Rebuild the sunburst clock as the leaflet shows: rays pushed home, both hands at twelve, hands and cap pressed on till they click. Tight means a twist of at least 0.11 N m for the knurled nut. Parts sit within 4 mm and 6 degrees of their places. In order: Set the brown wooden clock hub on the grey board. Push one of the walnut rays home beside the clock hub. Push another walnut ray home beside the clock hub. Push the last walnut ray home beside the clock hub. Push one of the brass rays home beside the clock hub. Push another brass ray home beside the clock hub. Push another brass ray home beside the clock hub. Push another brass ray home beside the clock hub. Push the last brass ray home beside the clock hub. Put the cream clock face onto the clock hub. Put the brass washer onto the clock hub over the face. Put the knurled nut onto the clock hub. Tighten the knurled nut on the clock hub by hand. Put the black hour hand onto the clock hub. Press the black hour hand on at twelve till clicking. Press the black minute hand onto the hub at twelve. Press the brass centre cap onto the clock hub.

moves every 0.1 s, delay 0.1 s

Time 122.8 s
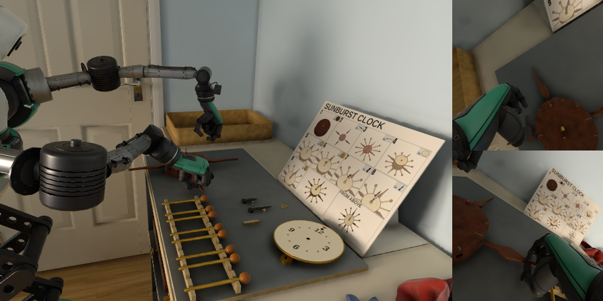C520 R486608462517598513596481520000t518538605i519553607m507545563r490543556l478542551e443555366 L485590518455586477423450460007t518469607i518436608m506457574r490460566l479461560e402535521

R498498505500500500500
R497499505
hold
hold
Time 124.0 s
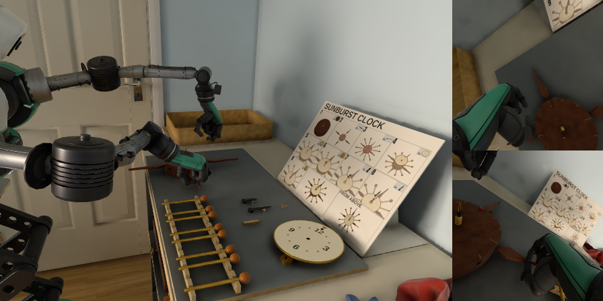C520 R484608469516598513596481520000t518538605i519553607m507545563r490543556l478542551e444555372 L485590518455586477423450460007t518469607i518436608m506457574r490460566l479461560e402535521

hold
Rt502510496i502488492
Rt501504499i501496498
Rt500499500i500501500
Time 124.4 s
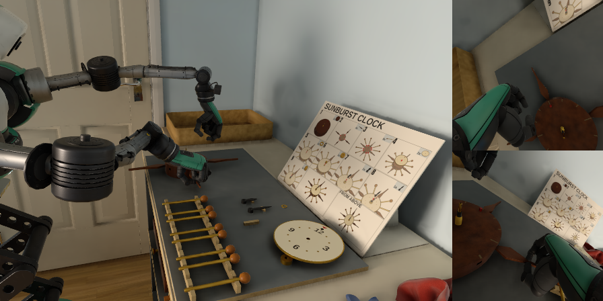C520 R484608469516598513596481520000t517537606i520553607m507545563r490543556l478542551e444555372 L485590518455586477423450460007t518469607i518436608m506457574r490460566l479461560e402535521

hold
Rt500498499i499501499
Rt501498500i500502499
Rt500494500i499507500m500499502r500499501l500499501
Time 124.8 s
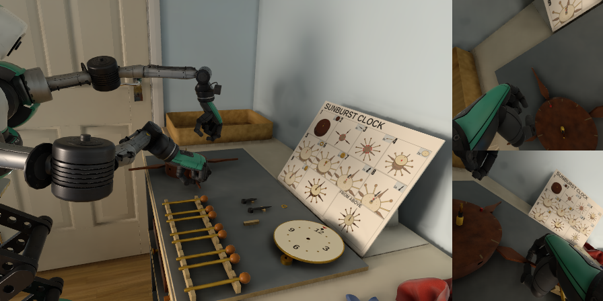C520 R483608469516598513596481520000t517535605i519555607m507545563r490543556l478542551e444555372 L485590518455586477423450460007t518469607i518436608m506457574r490460566l479461560e402535521

Rt501493501i499509500m500499505r500499502
Rt500496501i499507501m500498507r500499505l501498505
Rt500500501i499503500m500499507r500499504l501499504
R500498500m500500506r500499507l501499506 L500498499
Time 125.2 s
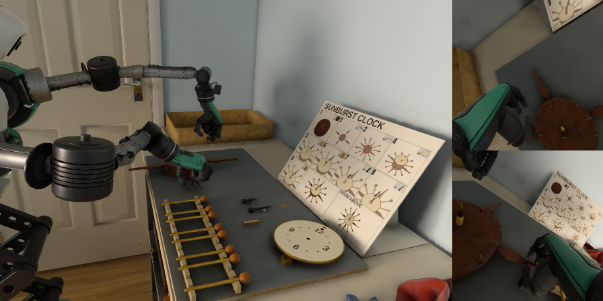C520 R483608469516598513596481520009t517529606i518563608m507543568r490541559l478540554e444555373 L485590518455586477423450460007t518469607i518436608m506457574r490460566l479461560e402535521

R500491500m499500504l500499504 L500493496500501499500
R500482498r500499505l500499504 L499487490500504499500
R499477491m500500502r500500502e500487490 L498488475501511497500e494487503
R498477480499499501500e498486480 L498494457501518494500e492485506
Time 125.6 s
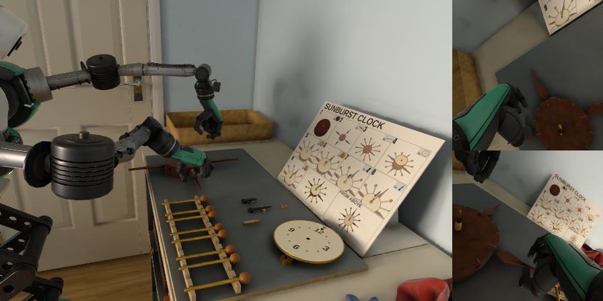C520 R483603468517598513596481520008t517531607i518564608m506543573r490540565l478539559e444553371 L484586514456587480420451466007t518469607i518436608m506457574r490460566l479461560e401532522

R497480463498499502500e494487465 L497498444500524492500e493487506
R496483449498499503500e488490451 L497499439500526492500e497491503
R496484441498499503500e483491445 L497498437500526492500e499494496
R495485439498498503500e477492444 L497499437500526492500e502496493
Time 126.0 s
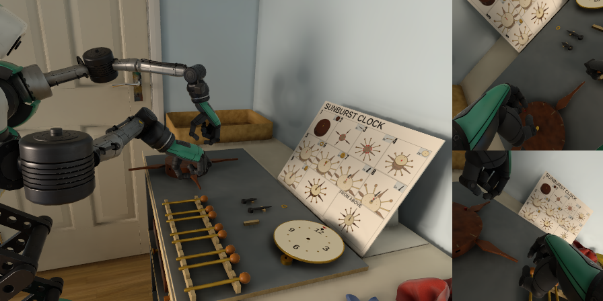C520 R482596452514598511596484522008t517531607i518564608m507543574r490540566l478539560e441549359 L483586494460592494409460492007t518469607i518436608m506457574r490460566l479461560e399529523

R495484439497498503500 L496499437500527492500e505497490
R495484440497499503500 L496499438500527492500e506499488
R495484440497499504500 L496499438499527492500e508502486
R495485439497499504500 L496500438497526492500e509504485
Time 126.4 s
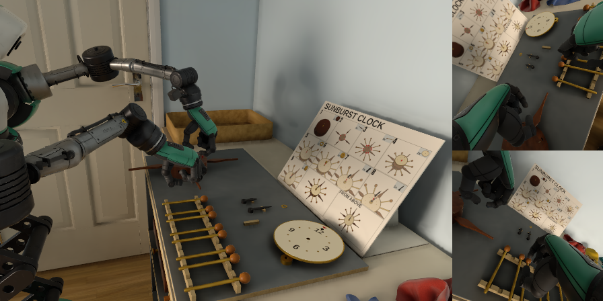C520 R479589425510599508596489524008t517531607i518564608m507543574r490540566l478539560e426546332 L481586466473596509409471531007t518469607i518436608m506457574r490460566l479461560e402528517

R495484439498498503500 L496499439495526493500e510508484
R495485439498498503500r500500501 L496500439494526494500e511510481
R495484439497499503500 L497499440494527494500e512512477
R495485440497499504500 L496501439493527494500e512514475
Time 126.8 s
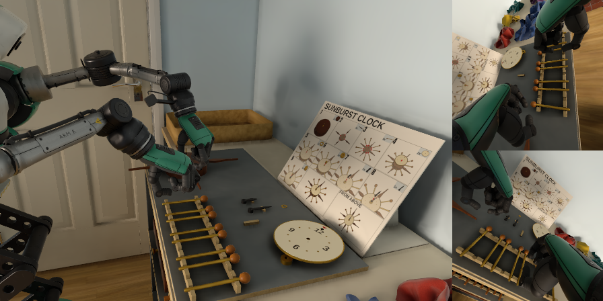C520 R476583400506600505596493527008t517531607i518564608m507543574r490540566l478539560e407546317 L479586441485598510426482564007t518469607i518436608m506457574r490460566l479461560e406531509

R495483440497498503500 L496500440493526494500
R495485440497498503500 L496501440493526495500
R496486445498499503500 L497501442494526495500
R496488452498499503500 L497504446494524495500
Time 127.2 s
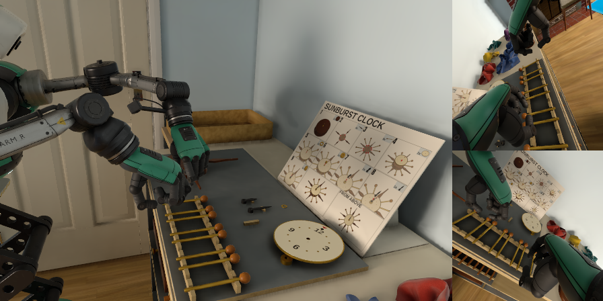C520 R473578379503600502596497529008t517531607i518564608m507543574r490540566l478539560e393548311 L478586419494600505450493586007t518469607i518436608m506457574r490460566l479461560e410536499

R497491465 L497513461495518496500
R498494477 L498522477497511497500
R499496490499500501500 L500524491e501511493
R500498497 L500519497
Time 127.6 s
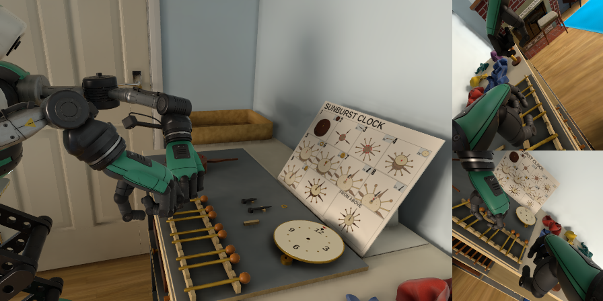C520 R472575365501600501595499530008t517531607i518564608m507543574r490540566l478539560e383549309 L476592404499600501470499596007t518469607i518436608m506457574r490460566l479461560e412544486

L500510500
hold
hold
hold
hold
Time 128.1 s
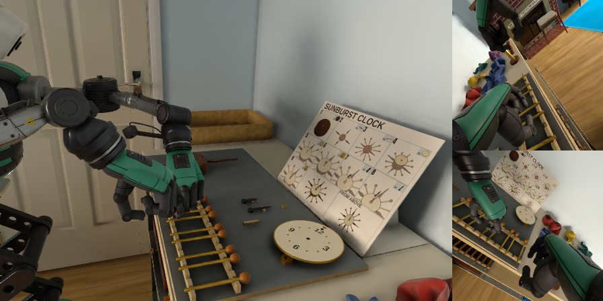C520 R472574365500600500595500530008t517531607i518564608m507543574r490540566l478539560e384549309 L477596404500600500470500595007t518469607i518436608m506457574r490460566l479461560e412546486

B500501500
B504508500
B511520500
L500500503 B519533500
B525544500
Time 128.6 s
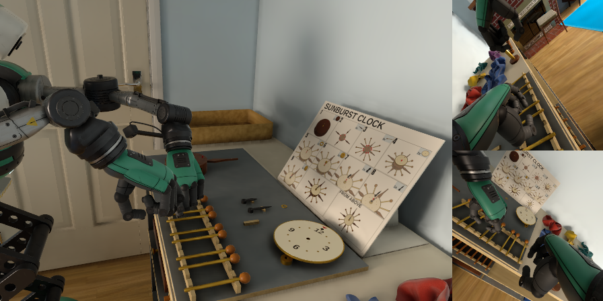C520 R473575369500600501596500530008t517531607i518564608m507543574r490540566l478539560e385549317 L477596408500600501470499595007t518469607i518436608m506457574r490460566l479461560e413546494

B529551500
B529552500
B527547500
B522539500
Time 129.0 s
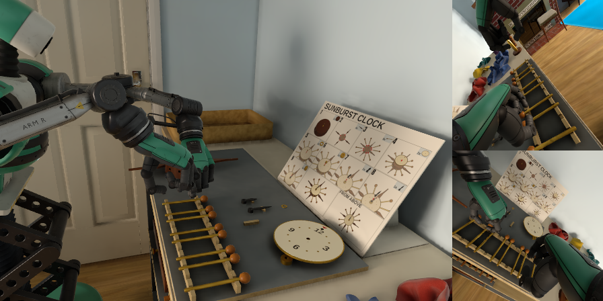C520 R478574394500600500595500530008t517531607i518564608m507543574r490540566l478539560e390549340 L483596433500600500470500595007t518469607i518436608m506457574r490460566l479461560e418546517

B516528500
B508514500
hold
hold
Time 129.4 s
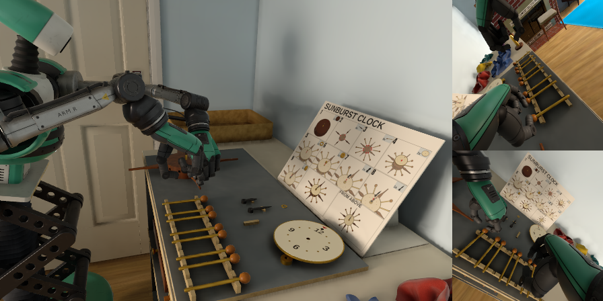C520 R481574405500600499595500530008t517531607i518564608m507543574r490540566l478539560e392549348 L485596444500600500470500595007t518469607i518436608m506457574r490460566l479461560e420546525

hold
hold
hold
hold
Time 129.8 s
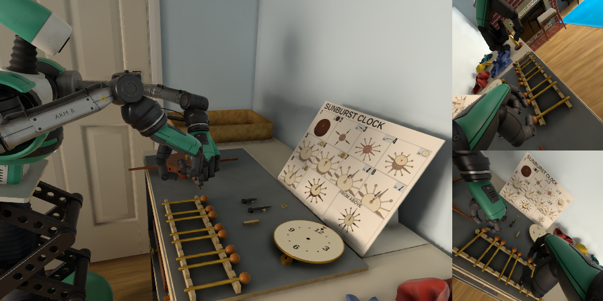C520 R480574404500600500595500530008t517531607i518564608m507543574r490540566l478539560e392549348 L485596443500600500470500595007t518469607i518436608m506457574r490460566l479461560e420546525

hold
L496506498
L493514498
L491521497
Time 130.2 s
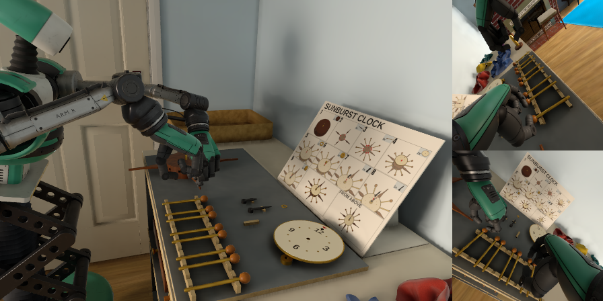C520 R480574404500600500595500530008t517531607i518564608m507543574r490540566l478539560e392549348 L484597443500600500470500595007t518469607i518436608m506457574r490460566l479461560e420547525

L490522497
L492520497e499514505
L495517498e499514503
L498513499
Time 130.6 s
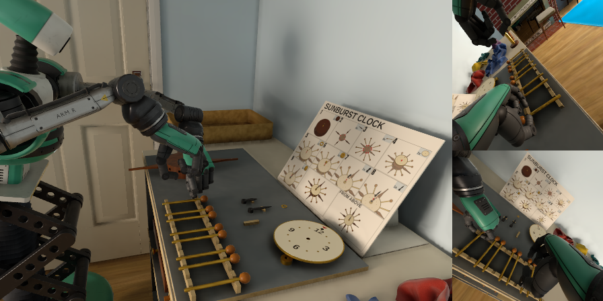C520 R481574404500600500595500530008t517531607i518564608m507543574r490540566l478539560e392549348 L481605442500600500470500595007t518469607i518436608m506457574r490460566l479461560e420551528

L499510500
hold
L500502500
L500500500
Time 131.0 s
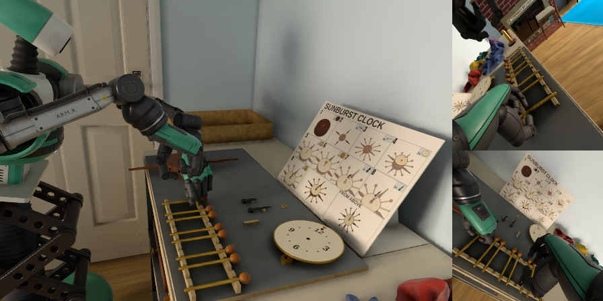C520 R481574404500600500595500530008t517531607i518564608m507543574r490540566l478539560e392549348 L480610441500600500470500595007t518469607i518436608m506457574r490460566l479461560e420554528

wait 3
L500499501
L501499501
hold
hold
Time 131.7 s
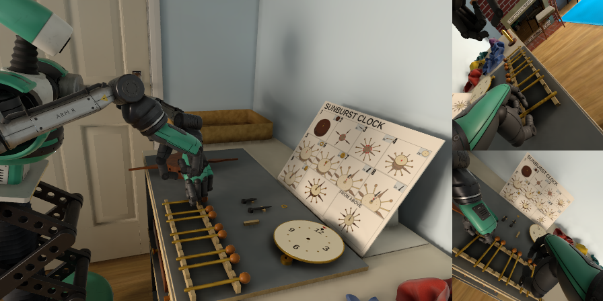C520 R480574404500600500595500530008t517531607i518564608m507543574r490540566l478539560e392549348 L481610442500600500470500595007t518469607i518436608m506457574r490460566l479461560e420554528

hold
Lt500495500i501505500
hold
Li501506500
Li500506500
Li500506500
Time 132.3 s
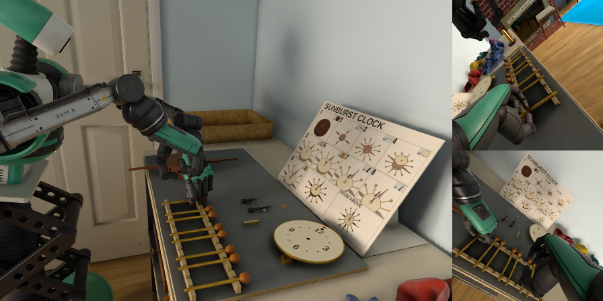C520 R481574404500600500595500530008t517531607i518564608m507543574r490540566l478539560e392549348 L481610442500600500470500595001t518464607i519441608m506457574r490460566l479461560e420554527

Li500506499
Lt500498499i500502499
Lt500497500i500501499
L500497501t500496500
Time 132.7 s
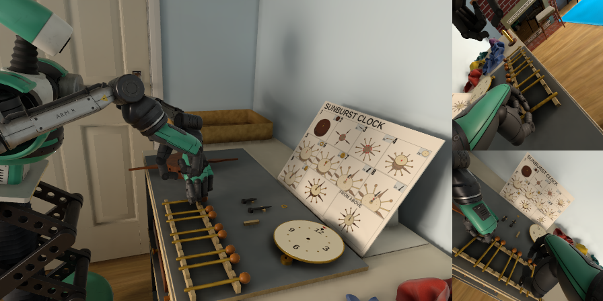C520 R481574404500600500595500530008t517531607i518564608m507543574r490540566l478539560e392549348 L481609441500600500470500595000t518463607i519445609m506457574r490460566l479461560e420554527

L500493501t500499499i501503498
L500488500t500497497i501506497m500500498r500500498l500500498
L499484500i501507497m500500497r500500497
L499482500t501495497m500500497l501500497
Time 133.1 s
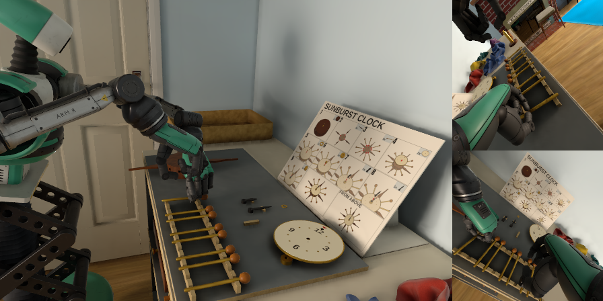C520 R481574404500600500595500530008t517531607i518564608m507543574r490540566l478539560e392549348 L481607442500600500470500595000t518463607i519445608m506457574r490460566l479461559e420553528

L500482500m500500497r500500497
L500486500i501505497m500500497r500500497l501499497
Lm500500497
Lm500500497r500500497l500500498
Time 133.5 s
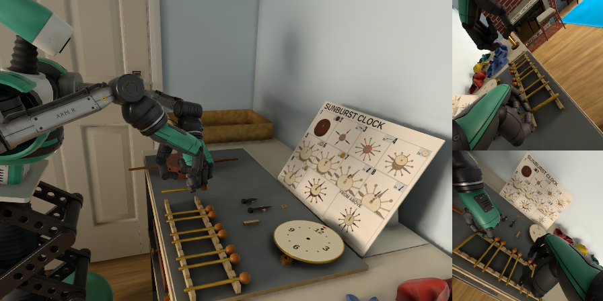C520 R480574404500600500595500530008t517531607i518564608m507543574r490540566l478539560e392549348 L481600442500600500470500595000t518464607i519446609m506456570r490460562l480461556e420550528

Lm500500497l500500498
Lm500500497r500499497l500500498
hold
Lm500499497l500499498
